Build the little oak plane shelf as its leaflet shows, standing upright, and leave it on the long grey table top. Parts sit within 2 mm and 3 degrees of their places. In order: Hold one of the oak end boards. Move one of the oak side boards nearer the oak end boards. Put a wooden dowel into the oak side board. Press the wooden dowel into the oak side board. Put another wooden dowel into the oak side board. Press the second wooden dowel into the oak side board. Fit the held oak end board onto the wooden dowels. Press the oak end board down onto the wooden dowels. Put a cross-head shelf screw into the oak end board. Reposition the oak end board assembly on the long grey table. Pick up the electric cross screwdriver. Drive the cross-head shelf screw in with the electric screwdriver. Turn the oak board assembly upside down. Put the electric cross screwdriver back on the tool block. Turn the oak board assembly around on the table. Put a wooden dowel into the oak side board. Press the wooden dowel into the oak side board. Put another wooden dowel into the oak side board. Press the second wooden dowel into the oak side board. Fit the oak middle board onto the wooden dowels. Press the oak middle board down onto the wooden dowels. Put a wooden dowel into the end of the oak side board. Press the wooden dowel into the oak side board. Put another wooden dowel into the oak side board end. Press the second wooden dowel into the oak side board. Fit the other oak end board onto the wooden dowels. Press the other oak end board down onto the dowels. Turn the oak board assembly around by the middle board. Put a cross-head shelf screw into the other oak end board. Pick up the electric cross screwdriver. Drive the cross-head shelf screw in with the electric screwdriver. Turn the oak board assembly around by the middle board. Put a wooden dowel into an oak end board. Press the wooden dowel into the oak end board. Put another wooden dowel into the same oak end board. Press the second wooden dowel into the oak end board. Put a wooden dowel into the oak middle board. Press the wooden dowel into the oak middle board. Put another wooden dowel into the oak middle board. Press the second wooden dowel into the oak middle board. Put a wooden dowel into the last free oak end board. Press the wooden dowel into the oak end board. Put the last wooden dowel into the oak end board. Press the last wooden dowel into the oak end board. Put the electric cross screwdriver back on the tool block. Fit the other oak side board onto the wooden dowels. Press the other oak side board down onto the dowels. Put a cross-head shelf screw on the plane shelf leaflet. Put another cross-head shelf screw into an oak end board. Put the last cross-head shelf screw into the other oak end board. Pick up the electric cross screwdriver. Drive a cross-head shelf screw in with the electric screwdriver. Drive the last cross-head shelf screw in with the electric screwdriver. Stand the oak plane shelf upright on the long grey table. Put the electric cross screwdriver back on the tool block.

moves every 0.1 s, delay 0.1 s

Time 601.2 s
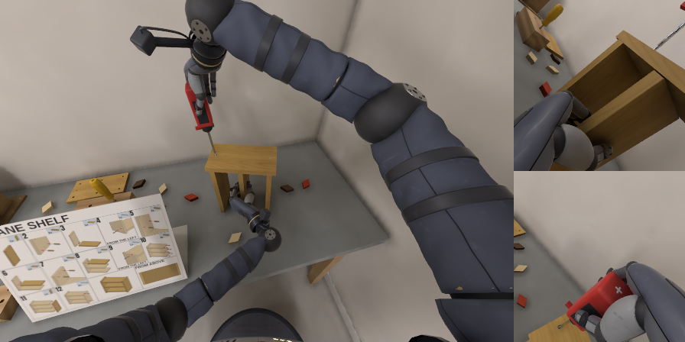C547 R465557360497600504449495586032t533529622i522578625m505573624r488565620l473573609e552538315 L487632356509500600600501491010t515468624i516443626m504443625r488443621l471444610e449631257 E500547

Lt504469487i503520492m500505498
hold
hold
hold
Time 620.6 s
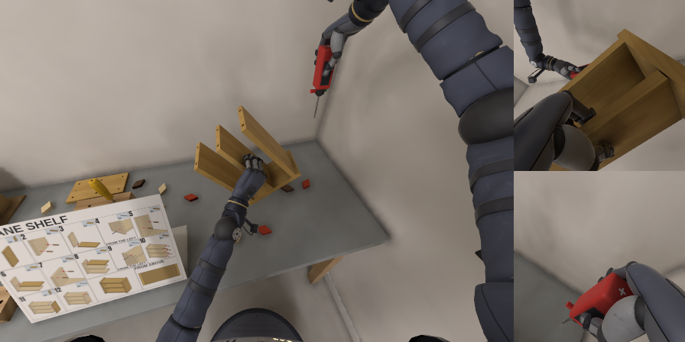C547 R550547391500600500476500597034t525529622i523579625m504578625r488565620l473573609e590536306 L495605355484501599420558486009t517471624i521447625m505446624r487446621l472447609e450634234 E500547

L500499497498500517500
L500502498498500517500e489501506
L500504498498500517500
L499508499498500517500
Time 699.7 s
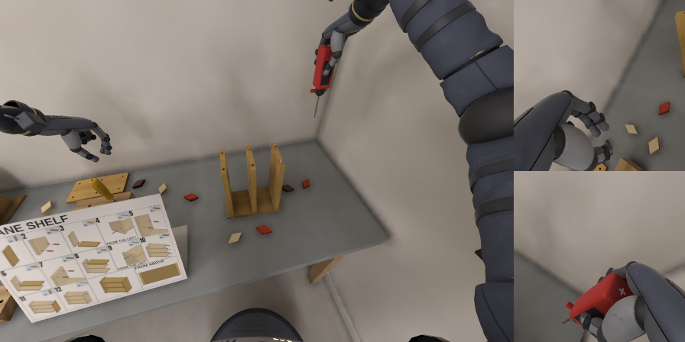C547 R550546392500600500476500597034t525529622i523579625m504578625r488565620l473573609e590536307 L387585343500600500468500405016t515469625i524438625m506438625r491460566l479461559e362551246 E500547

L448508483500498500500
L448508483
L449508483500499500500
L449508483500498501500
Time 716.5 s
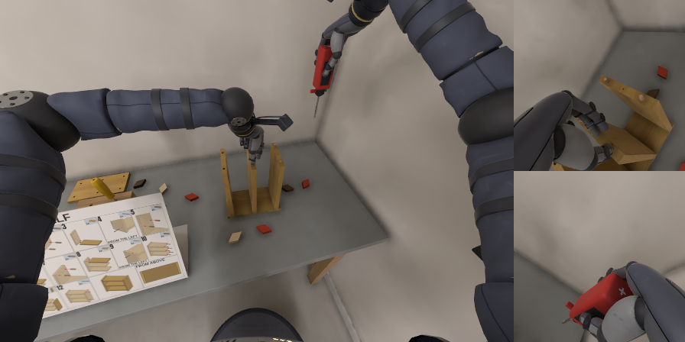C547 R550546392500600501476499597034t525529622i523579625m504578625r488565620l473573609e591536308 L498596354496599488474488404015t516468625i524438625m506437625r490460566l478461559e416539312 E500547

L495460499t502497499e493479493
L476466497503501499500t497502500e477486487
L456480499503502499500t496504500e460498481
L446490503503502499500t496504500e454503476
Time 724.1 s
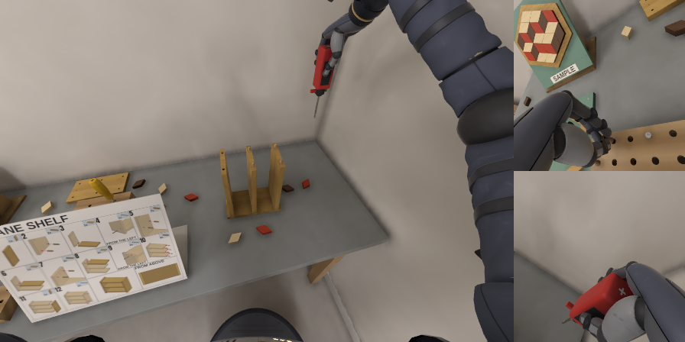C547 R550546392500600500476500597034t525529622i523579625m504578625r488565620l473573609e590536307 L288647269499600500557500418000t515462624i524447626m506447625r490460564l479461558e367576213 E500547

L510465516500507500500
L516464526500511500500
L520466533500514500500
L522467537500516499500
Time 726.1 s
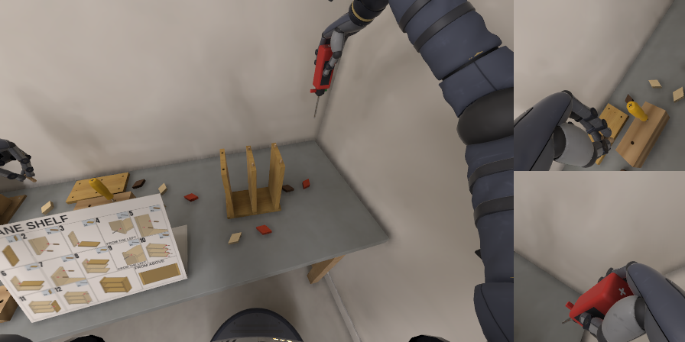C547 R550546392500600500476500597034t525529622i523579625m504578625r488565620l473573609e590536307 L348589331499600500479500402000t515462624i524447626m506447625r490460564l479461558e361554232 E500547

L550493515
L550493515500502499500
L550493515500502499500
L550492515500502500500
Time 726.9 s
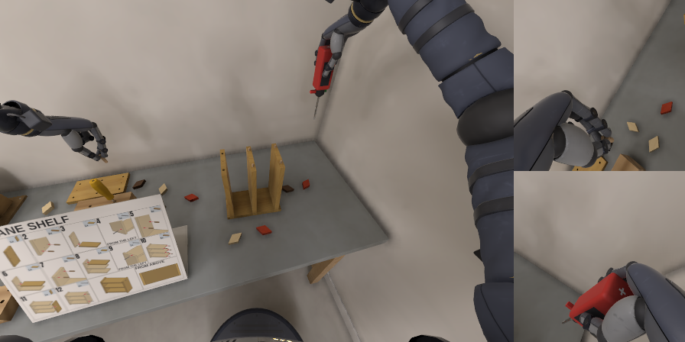C547 R550547392500600500476500597034t525529622i523579625m504578625r488565620l473573609e591537307 L393584344499600499475499403000t515462624i524447626m506447625r490460564l479461558e362548247 E500547

L550493514500502500500e510484532
L550493515500502500500e512483533
L551494514
L551494514500501500500
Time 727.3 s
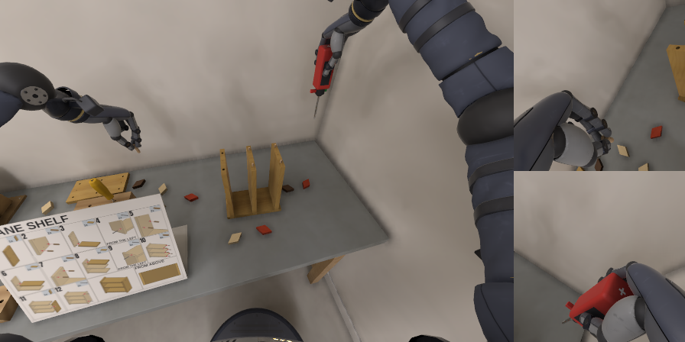C547 R550546392500600500476500597034t525529622i523579625m504578625r488565620l473573609e590536307 L416580351499600500472500404000t515462624i524447626m506447625r490460564l479461558e366540261 E500547

L551497513
L551500512e523486535
L552502511e526485534
L552504510501499499500e528487533
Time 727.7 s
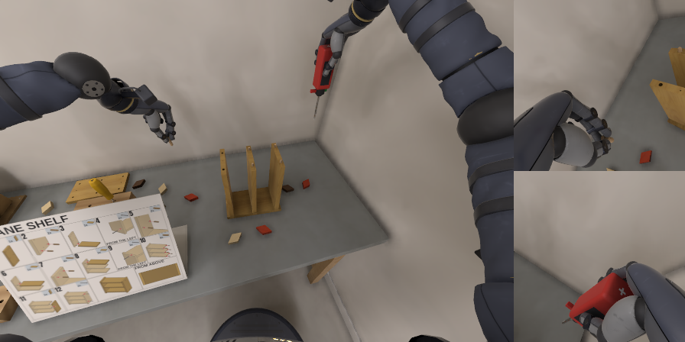C547 R550546392500600500476500597034t525529622i523579625m504578625r488565620l473573609e590536307 L438579357499600499471499404000t515462624i524447626m506447625r490460564l479461558e375533276 E500547

L551507509501498499500e531490533
L551508508500498500500e533492532
L548511508500498500500e534495530
L532519505e524502521
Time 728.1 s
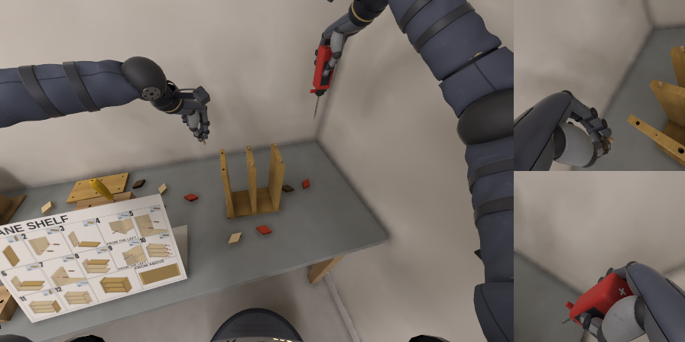C547 R550546392500600500476500597034t525529622i523579625m504578625r488565620l473573609e590536307 L461582362500600499473499404000t515462624i524447626m506447625r490460564l479461558e389528291 E500547

L514526501501499500500
L503518499
L499506499
hold
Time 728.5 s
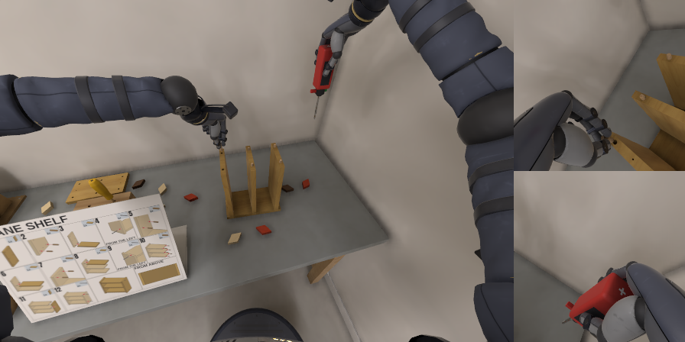C547 R550546392500600500476500597034t525529622i523579625m504578625r488565620l473573609e590536307 L471590363499600500475500403000t515462624i524447626m507447625r490460564l479461558e396530297 E500547

hold
L501501499
L500503499
hold
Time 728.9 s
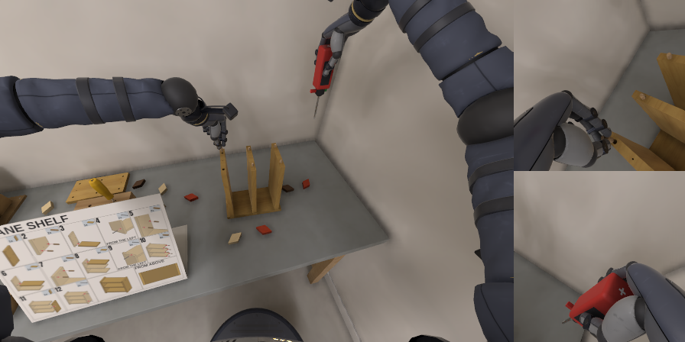C547 R549546392500600500476500597034t525529622i523579625m504578625r488565620l473573609e590536307 L471591363500600500474500403000t515462624i524447626m506447625r490460564l479461558e396530298 E500547

L499501499
hold
hold
L501499499
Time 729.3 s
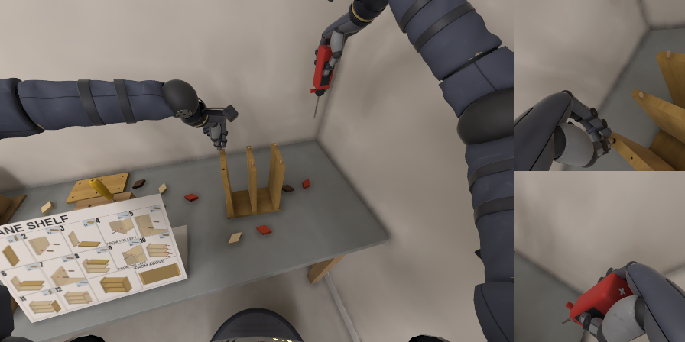C547 R550546392500600500476500597034t525529622i523579625m504578625r488565620l473573609e590536307 L471592363500600500474500403000t515462624i524447626m506447625r490460564l479461558e396530298 E500547

hold
L500500499
L500502499
L500503499
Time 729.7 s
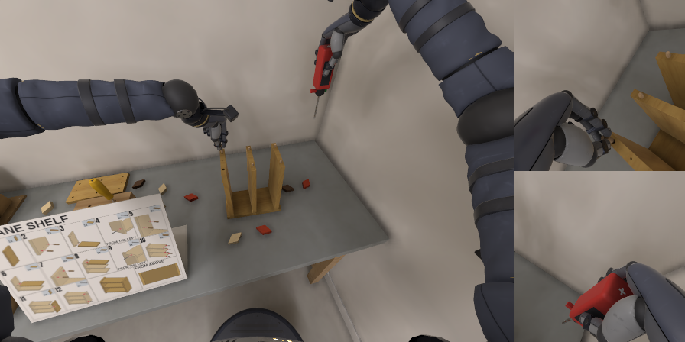C547 R550546392500600500476500597034t525529622i523579625m504578625r488565620l473573609e590536307 L471592363500600500474500403000t515462624i524447626m506447625r490460564l479461558e396530298 E500547

L500503499
hold
L500501500
L500501500
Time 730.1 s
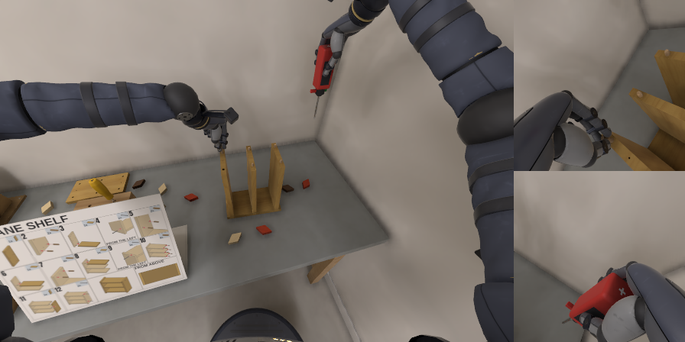C547 R550546392500600500476500597034t525529622i523579625m504578625r488565620l473573609e590536307 L471593363500600500474500403000t515462624i524447626m506447625r490460564l479461558e396531298 E500547

L500502499
hold
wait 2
Li500501500m500500499
Lt500502500i500497500m500496500r500500501l500500501
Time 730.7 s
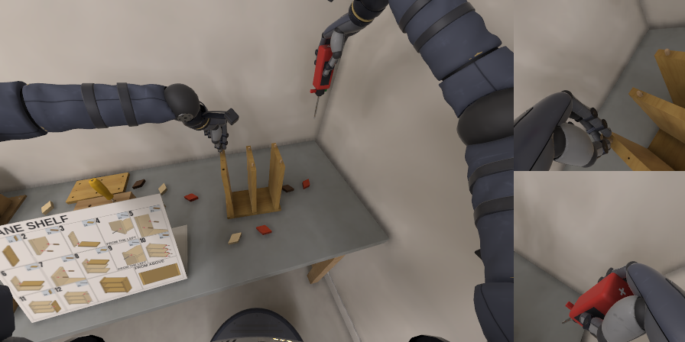C547 R550546392500600500476500597034t525529622i523579625m504578625r488565620l473573609e590536307 L471593363500600500474500403000t515462624i524447626m506447625r490460564l479461558e396531298 E500547

Lt500506500i500493499m500492500r500500502l500500502
Lt500507500i500491500m500491501r500500502
Li500492500
Li500496500
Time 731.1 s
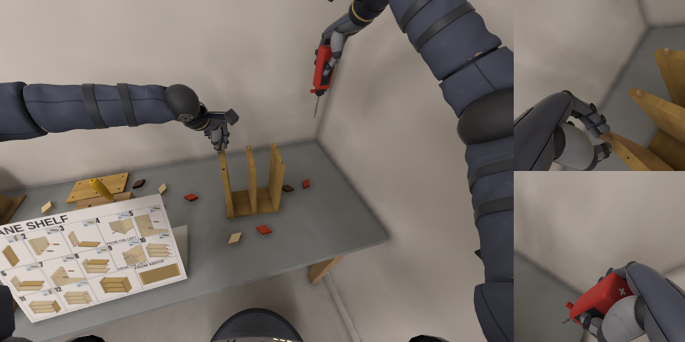C547 R550546392500600500476500597034t525529622i523579625m504578625r488565620l473573609e590536307 L471594363500600500474500403013t515467624i524440626m506439625r490460566l478461559e396531298 E500547

Li500499500
hold
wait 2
L500494502498500500500
L501489505496500501500
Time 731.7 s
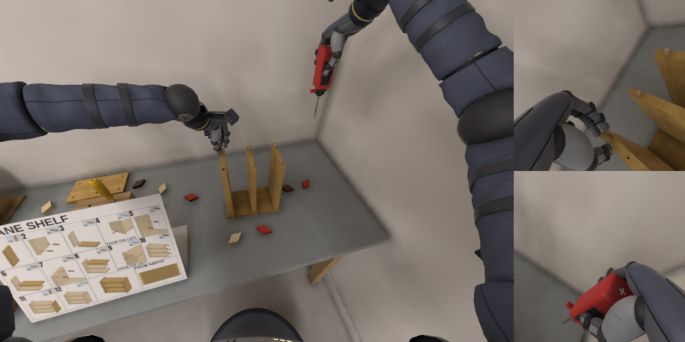C547 R550546392500600500476500597034t525529622i523579625m504578625r488565620l473573609e590536307 L471593363500600500474499403016t515469624i524437626m506438626r490460566l478461559e396531298 E500547

L502491508495500502500
L503497510494500502500
L502503508494500501500
L501506505496500501500
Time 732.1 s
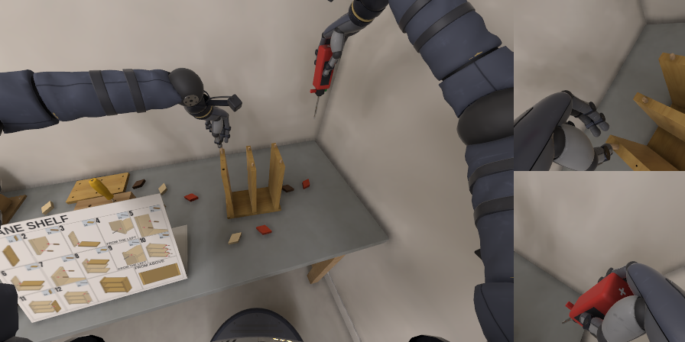C547 R550546392500600500476500597034t525529622i523579625m504578625r488565620l473573609e590536307 L472591367497600491475491404016t515469624i524437626m506438626r490460566l478461559e400530301 E500547

L500508502
L499510500t500499500e501501501
L498513501t500498500
L499515501
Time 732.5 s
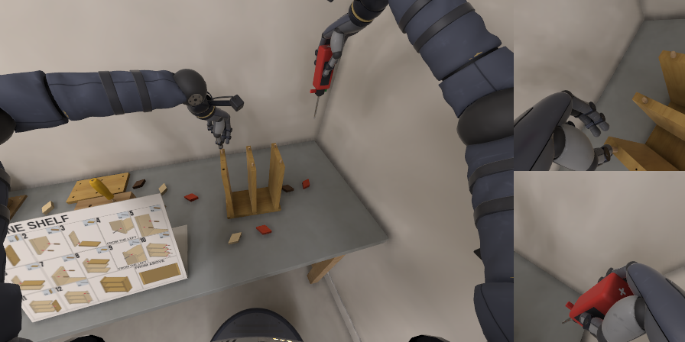C547 R549546392500600500476500597034t525529622i523579625m504578625r488565620l473573609e590536308 L472593368497599489475489404017t515470624i524437626m506438626r490460566l478461559e402531303 E500547

L499518501
L498521502t501498500
L497523502
L497525502t502496501
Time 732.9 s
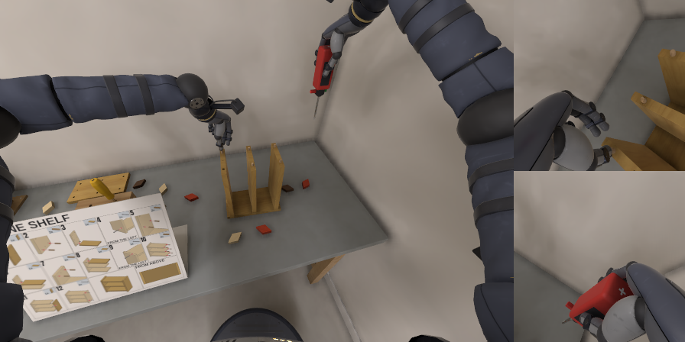C547 R549546392500600500476499597034t525529622i523579625m504578625r488565620l473573609e590536308 L472595369497599489475489404018t513470624i524437626m506438626r490460566l478461559e403532304 E500547

L497528502t503496501
L497530502
L496529502t504495500
L496528502
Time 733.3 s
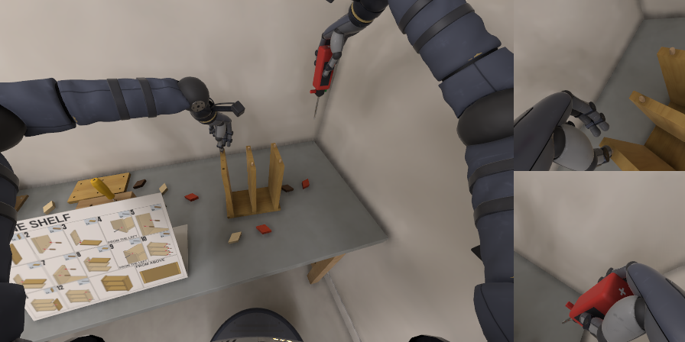C547 R549546392500600501476499597034t525529622i523579625m504578625r488565620l473573609e590537309 L472596370497599490475489404018t513470625i524437626m506438626r490460566l478461559e403533305 E500547

Lt505495500
hold
Lt506495500
hold
Lt506495500
Lt506495500
L497524502t507495500
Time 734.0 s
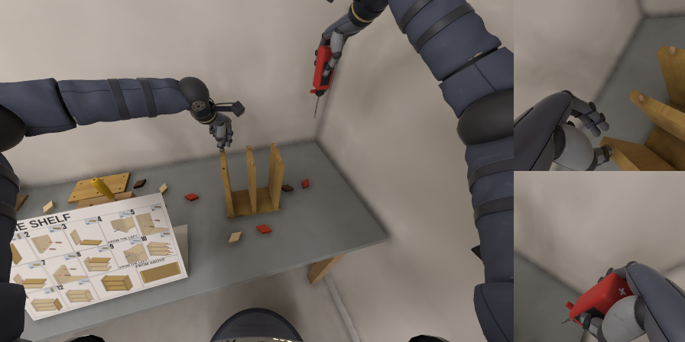C547 R550546392500600501476499597034t525529622i523579625m504578625r488565620l473573609e590537309 L472596370497599489475489404017t513469624i524437626m506438626r490460566l478461559e403533306 E500547

L497511501
L497494501t507495500e497493496
L498475500e496485493
L496460497502500499500t502496499e493482490
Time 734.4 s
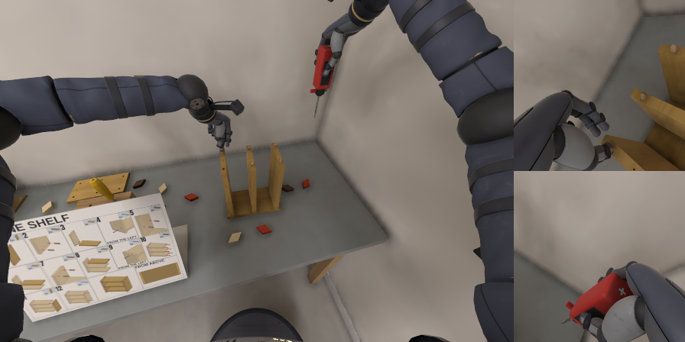C547 R550546392500600500476500597034t525529622i523579625m504578625r488565620l473573609e590536307 L472595368496599487475487404015t518467625i524437626m506438626r490460566l478461559e403531303 E500547

L479465489503501499500t496502500e478489482
L459479484504502499500t495504500e463498472
L448490484504502499500e457505466
L446495486504502498500t498502500e458509463
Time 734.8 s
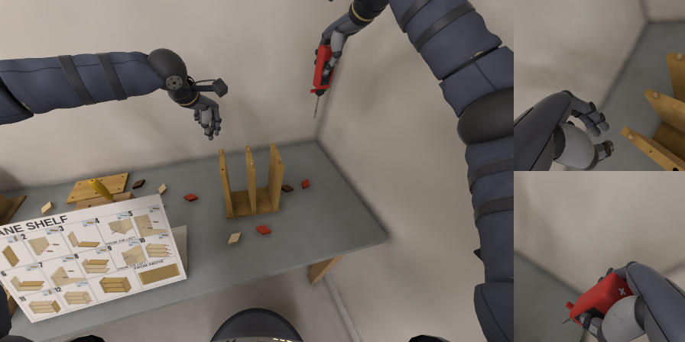C547 R549546392499600500476500597034t525529622i523579625m504578625r488565620l473573609e589536307 L462582365497600492473491404014t517466624i524437626m506438626r490460566l478461559e393527295 E500547

L448496486504502498500
L450497484503501499500
L450498483502500500500
L449501483502499500500
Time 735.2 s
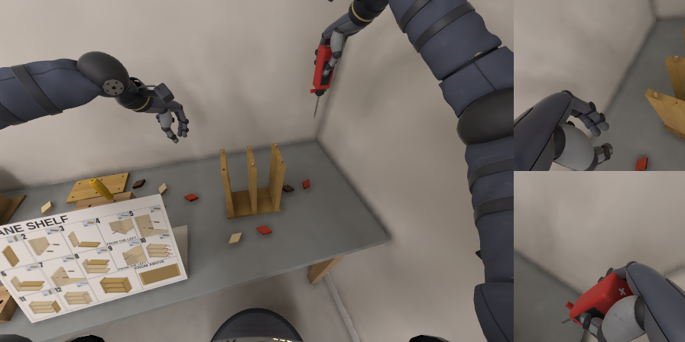C547 R550546391500600500476500597034t525529622i523579625m504578625r488565620l473573609e590536307 L439580358500600498471498404016t515468624i524437626m506438626r490460566l478461559e377533278 E500547

L449504484
L448506485500498500500e483513464
L449507485500497500500
L450507484500497500500
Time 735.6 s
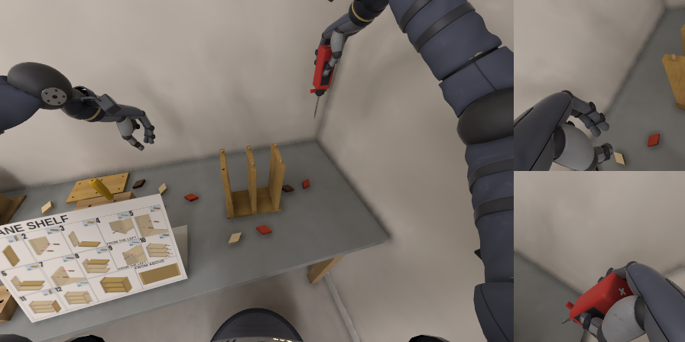C547 R550546392500600500476500597034t525529622i523579625m504578625r488565620l473573609e590536307 L417581351500600500473500404016t515468624i524437626m506438626r490460566l478461559e367540261 E500547

L450507483499497500500
L450507483500497500500
L449508484500497501500
L449508484500497501500
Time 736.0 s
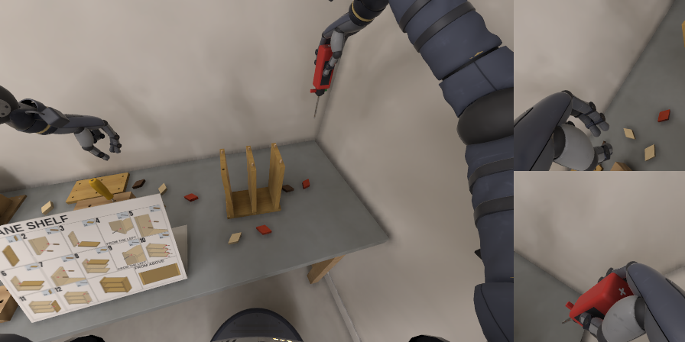C547 R550546392500600500476500597034t525529622i523579625m504578625r488565620l473573609e590536307 L394584344500600500477500403016t515468624i524437626m506438626r490460566l478461559e362547246 E500547

L450507484500497500500
L450507484499497500500
L450508484499497500500
L449508485500497500500
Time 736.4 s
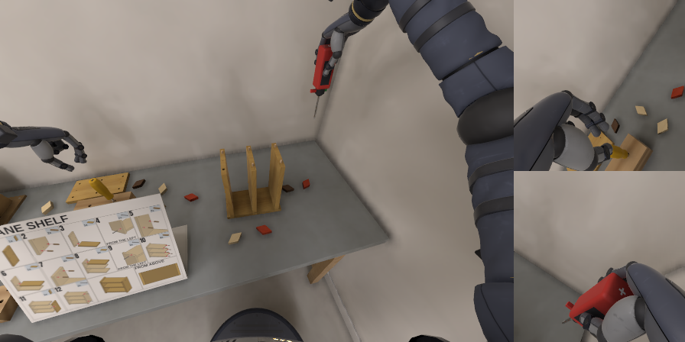C547 R550546392500600500476500597034t525529622i523579625m504578625r488565620l473573609e590536307 L372588337500600500482500402016t515468624i524437626m506438626r490460566l478461559e361553236 E500547

L449507484500497501500
L449507484500497501500
L449507484500497500500
Re500501500 L450508484500497500500e500504499
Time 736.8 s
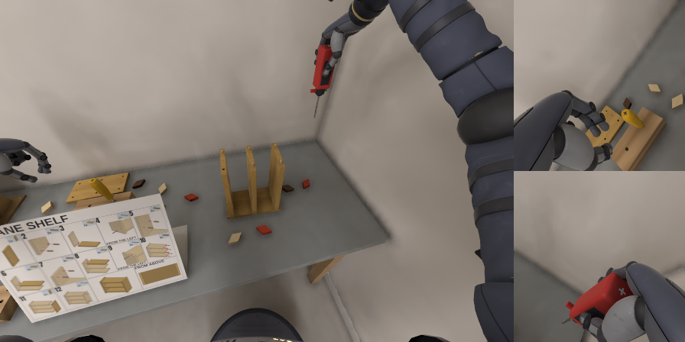C547 R550546392500600500476500597034t525529622i523579625m504578625r488565620l473573609e590536307 L349591331500600500486500401016t515468624i524437626m506438626r490460566l478461559e361555231 E500547

L451510482500496501500
L453511480500495501500
L457516475500493500500
L461520471500490500500
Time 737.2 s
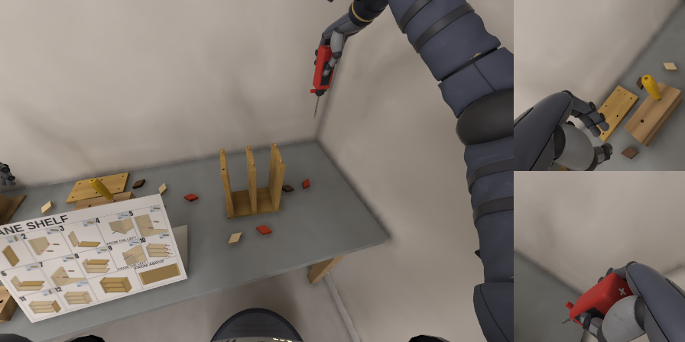C547 R550546392500600500476500597034t525529622i523579625m504578625r488565620l473573609e590536307 L327596323500600500492500400016t515468624i524437626m506438626r490460566l478461559e361556231 E500547

L466525466500488501500
L472527464500486501500e503515478
L475530463500485500500e505516476
L477530463501485500500
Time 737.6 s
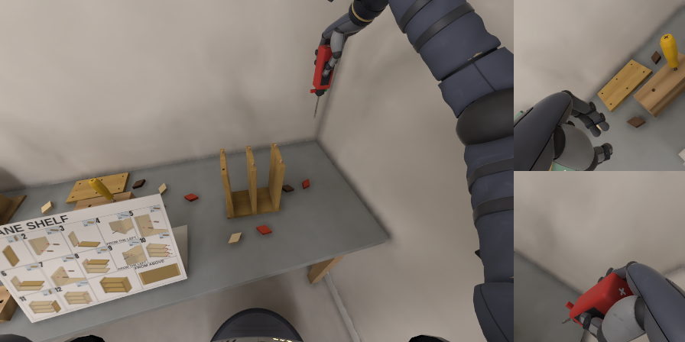C547 R550546392500600500476500597034t525529622i523579625m504578625r488565620l473573609e590536307 L312606308500600499510499400016t515468624i524437626m506438626r490460566l478461559e362560224 E500547

L478531462500485501500
L478530462500485501500
L478530462500484500500
L478531462500484500500
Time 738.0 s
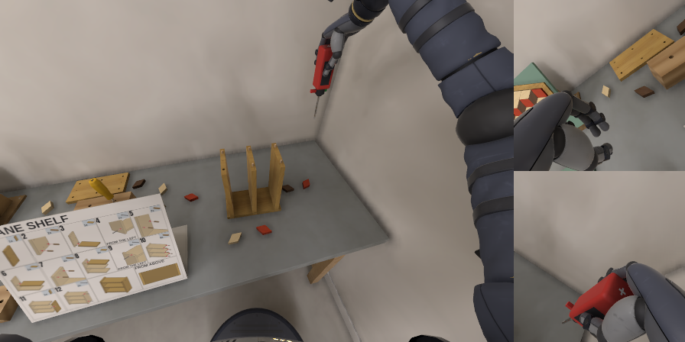C547 R550546392500600500476500597034t525529622i523579625m504578625r488565620l473573609e590536307 L302620292500600500532500405016t515468624i524437626m506438626r490460566l478461559e364564214 E500547

L477531462500485501500
L477530463500485501500
L477530463500485500500
L478530463500485500500
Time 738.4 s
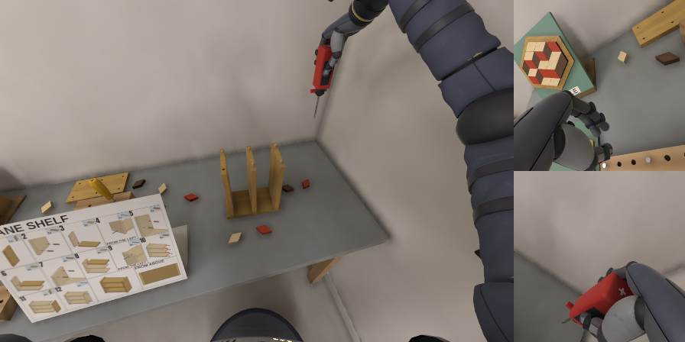C547 R550546392500600500476500597034t525529622i523579625m504578625r488565620l473573609e590536307 L292634275500600500554500416016t515468624i524437626m506438626r490460566l478461559e366568209 E500547

L481526467500486500500
L485521474500489500500
L491512485500494501500
hold
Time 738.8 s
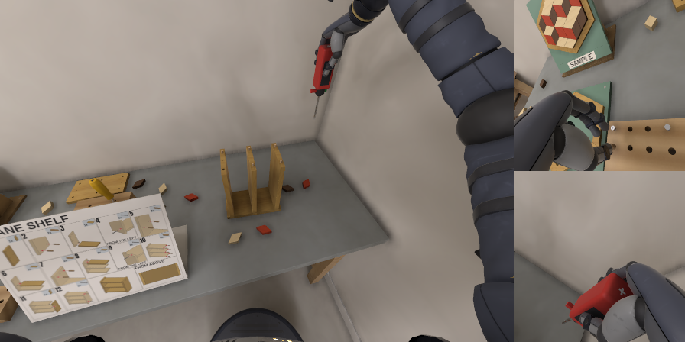C547 R550546392500600500476500597034t525529622i523579625m504578625r488565620l473573609e590536307 L284645261500600500570500428016t515468624i524437626m506438626r490460566l478461559e367573211 E500547

hold
hold
L500506500
L500513500e502514506
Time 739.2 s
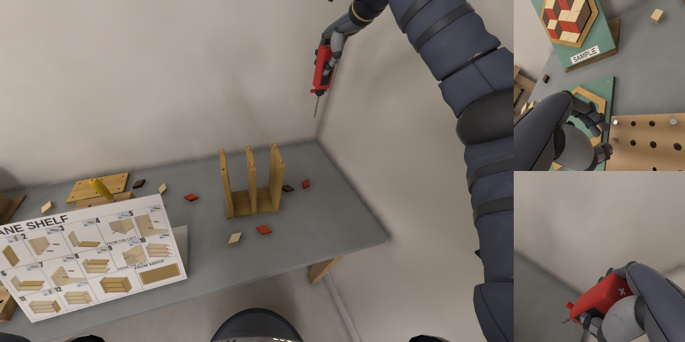C547 R550546392500600500476500597034t525529622i523579625m504578625r488565620l473573609e590536307 L283646260500600500571500430016t515468624i524437626m506438626r490460566l478461559e367573211 E500547

L500516500e504519507
L500515500e504517508
L500509500
hold
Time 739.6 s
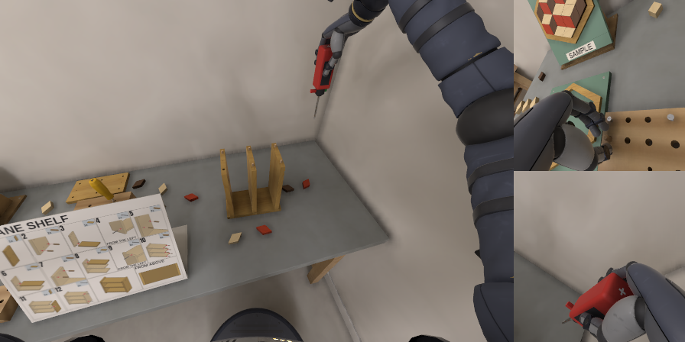C547 R550546392500600500476500597034t525529622i523579625m504578625r488565620l473573609e590536307 L283653260500600500571500429016t515468624i524437626m506438626r490460566l478461559e368580214 E500547

hold
hold
Lt500496500i500505500m500505500
Lt500495500i500506500m500506500
Lt500495500i500506500m500506500
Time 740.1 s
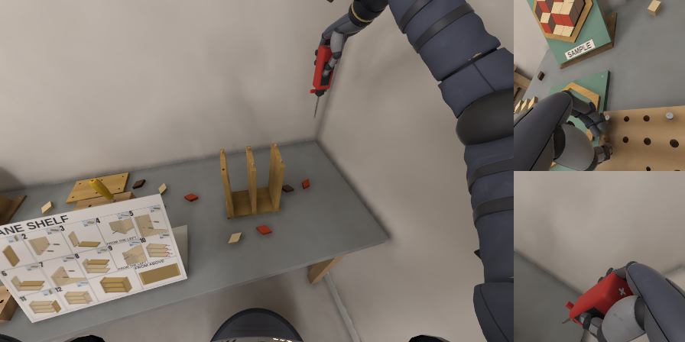C547 R550546392500600500476500597034t525529622i523579625m504578625r488565620l473573609e590537307 L283653260500600500571500429014t515467624i524438626m506439626r490460566l478461559e368581214 E500547

Lt500495500i500506500m500506500
Lt500496500i500506500m500506500
L500500499t500496500i500505499m500505499
Lt500498499i499503499m500502499
